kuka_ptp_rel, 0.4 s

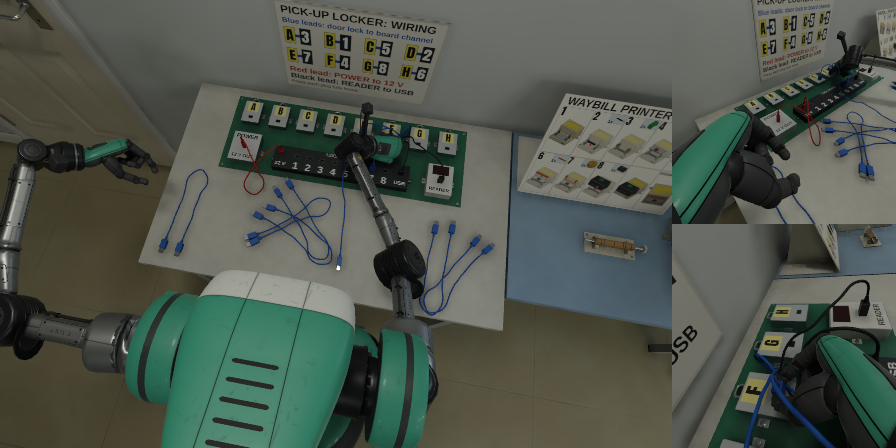R joints 67 0 -47 49 -12 -88 144, 735 -143 45, 69 -1 -73, -9 -99 -7, 2, tips 13 36 124, 16 60 126, 7 45 62, -10 43 56, -22 42 51. L joints 77 98 -65 88 143 -75 -25, 424 431 215, -19 -58 -80, -92 38 -5, 9, tips 15 -29 124, 15 -64 126, 7 -43 74, -10 -40 66, -21 -39 59. Torso joints 207. Base. Camera 98 -89 1061, 31 6 -95, 17 -98 0

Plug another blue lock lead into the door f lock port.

R: PTP_REL {A1 -0.95, A2 1.40, A3 0.30, A4 4.17, A5 0.03, A6 -2.34, A7 -0.88}
R: GRIP(11.4)
R: SET_thumb({thumb_x -4.2, thumb_y -41.3, thumb_z 15.5})
R: SET_index({index_x -8.1, index_y 42.4, index_z 17.0})
R: SET_middle({middle_x -0.9, middle_y -1.6, middle_z 10.8})
R: SET_ring({ring_x 0.1, ring_y -1.6, ring_z 5.9})
R: SET_little({little_x -0.6, little_y -2.6, little_z 5.8})
L: PTP_REL {A1 0.01, A2 0.11, A3 0.00, A4 0.15, A5 0.03, A6 0.05, A7 0.01}
L: GRIP(9.4)
SET_base({forward 0.0, left -0.1, turn_left -0.04})
